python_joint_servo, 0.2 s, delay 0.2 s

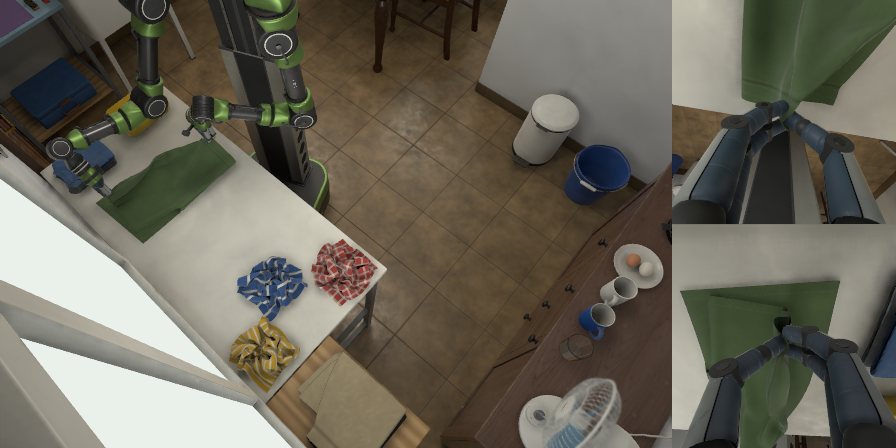R joints 25 17 88 44 -107 94, 547 -351 358, 1 3 -100, -28 -96 -3, 0, tips 0 -6 141, 12 7 144, -12 8 144. L joints -58 -12 126 28 -86 137, 213 -92 383, 0 1 -100, -28 -96 -1, 0, tips 0 8 146, 12 -4 148, -12 -3 147. Torso joints 707. Base. Camera 1007 776 1827, -38 -17 -91, -34 94 -3
right.servo_j([0.432, 0.301, 1.538, 0.763, -1.864, 1.644])
right.gripper.move(0.000)
right.move_thumb(0.000, -0.006, 0.141)
right.move_index(0.012, 0.007, 0.144)
right.move_middle(-0.012, 0.008, 0.144)
left.servo_j([-1.020, -0.202, 2.205, 0.495, -1.504, 2.397])
left.gripper.move(0.000)
left.move_thumb(0.000, 0.008, 0.146)
left.move_index(0.012, -0.004, 0.148)
left.move_middle(-0.012, -0.003, 0.147)
torso.move(0.707)
base.move(0.000, 0.000, 0.000)

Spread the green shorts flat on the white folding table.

right.servo_j([0.433, 0.328, 1.573, 0.902, -1.889, 1.727])
right.move_thumb(0.000, 0.009, 0.133)
right.move_index(0.012, -0.005, 0.138)
right.move_middle(-0.012, -0.007, 0.137)
left.servo_j([-0.997, -0.214, 2.238, 0.505, -1.533, 2.390])
left.move_thumb(0.000, -0.019, 0.129)
left.move_index(0.012, 0.019, 0.135)
left.move_middle(-0.012, 0.020, 0.135)
